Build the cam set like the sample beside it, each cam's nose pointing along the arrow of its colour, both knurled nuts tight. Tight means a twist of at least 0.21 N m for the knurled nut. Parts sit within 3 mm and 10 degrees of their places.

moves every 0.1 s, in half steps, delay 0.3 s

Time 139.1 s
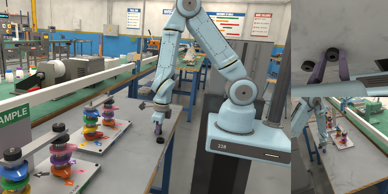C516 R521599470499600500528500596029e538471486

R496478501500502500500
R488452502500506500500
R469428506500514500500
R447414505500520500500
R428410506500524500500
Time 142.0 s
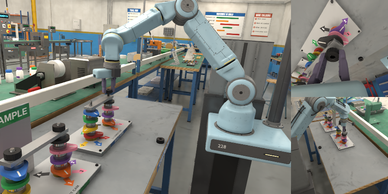C516 R467559475498600502579500562029e538474496

R502514498500534500500
R503514494500552500500
R503508494500566500500
R503504494500564500500
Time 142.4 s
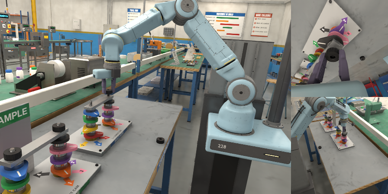C516 R468560475499600502584500555029e538473496

R501504494500554500512
R500504498500532500500
hold
hold
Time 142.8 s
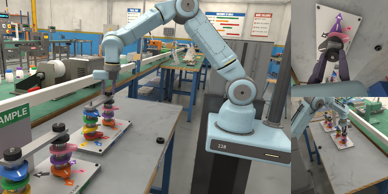C516 R468561473499600501599501513029e538473491

R499500496
R493502479
R483504463
R462504469
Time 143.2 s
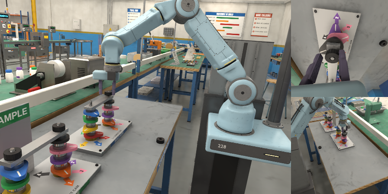C516 R468562473499600501600501504041e538472490

R443504490
R454502524
R474500543
R494500558e502504531
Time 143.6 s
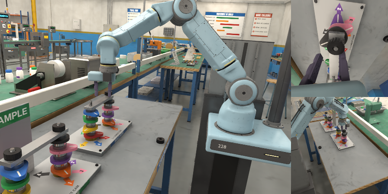C516 R463562467499600501600501504041e534475487

R516500557e514492532
R538498533e527478522
R552498507
R543498480
